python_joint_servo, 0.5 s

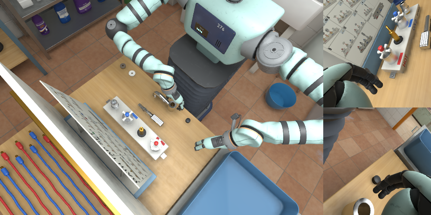R joints 67 28 -73 112 86 -75 18, 314 66 77, 1 -14 -99, -13 98 -14, 58, tips 12 4 105, 20 74 105, 5 75 105. L joints 64 103 -79 135 73 -34 40, 387 299 152, 0 0 -100, -84 54 0, 45, tips 12 -11 104, 20 -68 105, 5 -68 105. Torso joints 251. Base. Camera 653 234 881, -32 -21 -92, -71 70 9
right.servo_j([1.162, 0.485, -1.277, 1.957, 1.509, -1.301, 0.310])
right.gripper.move(0.058)
right.move_thumb(0.012, 0.004, 0.105)
right.move_index(0.020, 0.074, 0.105)
right.move_middle(0.005, 0.075, 0.105)
left.servo_j([1.126, 1.798, -1.383, 2.352, 1.267, -0.596, 0.699])
left.gripper.move(0.045)
left.move_thumb(0.012, -0.011, 0.104)
left.move_index(0.020, -0.068, 0.105)
left.move_middle(0.005, -0.068, 0.105)
torso.move(0.251)
base.move(0.000, 0.000, 0.000)

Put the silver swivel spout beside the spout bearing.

right.servo_j([1.129, 0.474, -1.293, 1.929, 1.472, -1.278, 0.280])
right.gripper.move(0.048)
right.move_thumb(0.012, 0.008, 0.105)
right.move_index(0.020, 0.069, 0.105)
right.move_middle(0.005, 0.070, 0.105)
left.move_index(0.021, -0.069, 0.105)
left.move_middle(0.005, -0.068, 0.106)
